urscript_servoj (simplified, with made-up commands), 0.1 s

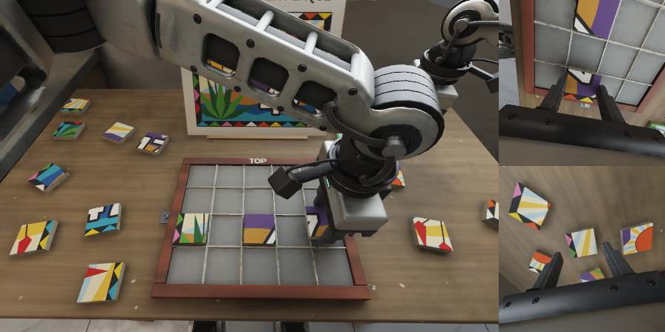R joints 106 58 -115 93 -82 78 -43, 470 -331 51, 0 0 -100, -97 25 0, 66. L joints 104 -11 -102 101 -79 74 17, 260 -123 56, 0 0 -100, 100 -3 0, 51. Torso joints 382. Base. Head -1 53. Camera 114 -2 387, 61 -1 -80, -2 -100 0
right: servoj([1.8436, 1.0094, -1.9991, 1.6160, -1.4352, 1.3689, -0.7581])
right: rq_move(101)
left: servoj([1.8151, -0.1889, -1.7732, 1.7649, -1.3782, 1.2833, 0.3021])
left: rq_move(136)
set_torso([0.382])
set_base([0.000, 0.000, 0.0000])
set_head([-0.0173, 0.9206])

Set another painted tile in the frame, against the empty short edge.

right: servoj([1.8438, 1.0090, -1.9992, 1.6170, -1.4355, 1.3685, -0.7561])
left: servoj([1.8094, -0.2221, -1.7718, 1.7388, -1.3814, 1.2805, 0.3102])
left: rq_move(148)
